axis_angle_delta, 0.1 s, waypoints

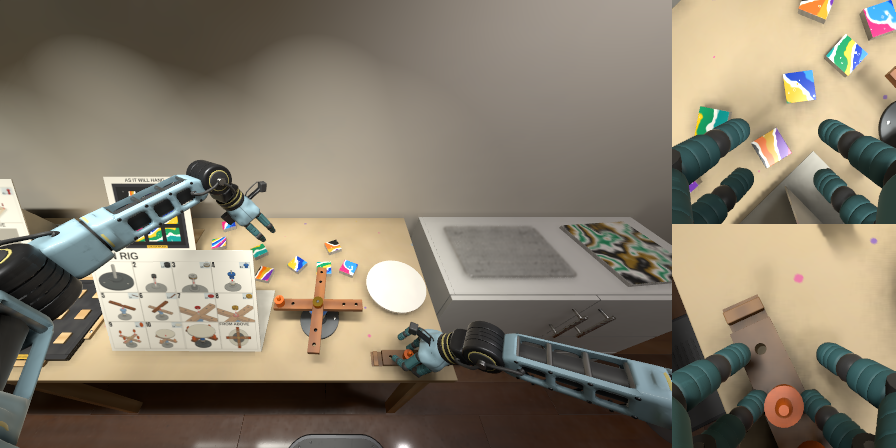R 340 -182 45, 22 47 -86, 90 -43 0, 41, tips 19 -29 131, 19 28 131, -19 18 134, -19 -19 134. L 611 221 233, 24 -24 -94, -71 -71 0, 42, tips 19 29 131, 19 -29 131, -19 -28 131, -19 28 131. Base. Head 0 43. Camera 136 0 698, 73 0 -68, 0 -100 0

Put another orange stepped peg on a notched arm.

right position: 0.2 0.3 3.5; rotation: 0.15 -0.43 0.89 0.6; gripper: 4.1; thumb: 0.0 0.0 0.0; index: 0.0 0.1 0.0; middle: 0.0 -1.1 -0.3; ring: 0.0 1.1 -0.3
left position: 0.0 0.0 0.0; rotation: 0.02 0.19 -0.98 0.9; thumb: 0.0 0.0 0.0; index: 0.0 0.0 0.0; middle: 0.0 0.0 0.0; ring: 0.0 0.0 0.0
base: 0.0 0.0 0.0
head: -0.7 0.1
